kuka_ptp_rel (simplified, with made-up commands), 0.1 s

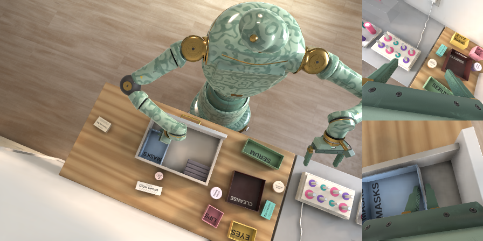R joints 67 60 -83 118 106 -133 32, 378 -367 818, -11 -45 -89, -97 26 -1, 15. L joints 62 71 -35 135 96 -111 -87, 482 323 1056, 64 4 -77, 8 -100 1, 110. Torso joints 285. Base. Camera 629 -227 2094, -25 -3 -97, -11 99 -1

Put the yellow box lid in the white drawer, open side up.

R: PTP_REL {A1 -0.03, A2 0.40, A3 0.69, A4 0.07, A5 -0.20, A6 0.21, A7 -2.88}
R: GRIP(55.1)
